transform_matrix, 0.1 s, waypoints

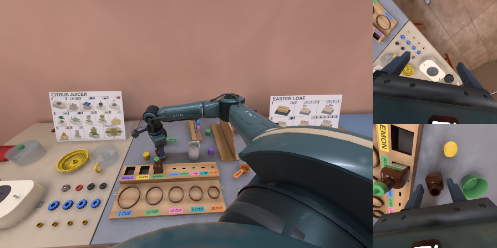R 500 -214 82, -1 0 -100, 99 -12 -1, 56. L 419 332 401, -1 0 -100, 0 100 0, 110. Base. Head -40 38. Camera 96 -55 565, 61 -50 -61, -64 -77 0
right matrix: 0.121 0.993 -0.010 0.500 0.993 -0.121 0.002 -0.214 0.001 -0.010 -1.000 0.082; gripper: 0.056
left matrix: -1.000 0.001 -0.011 0.419 0.001 1.000 -0.003 0.332 0.011 -0.003 -1.000 0.401; gripper: 0.110
base: 0.000 0.000 0.000
head: -0.690 0.659

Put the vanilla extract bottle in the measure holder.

right matrix: 0.120 0.993 -0.007 0.500 0.993 -0.120 0.003 -0.213 0.003 -0.007 -1.000 0.057
left matrix: -1.000 0.000 0.000 0.419 0.000 1.000 0.000 0.332 0.000 0.000 -1.000 0.401
head: -0.674 0.659
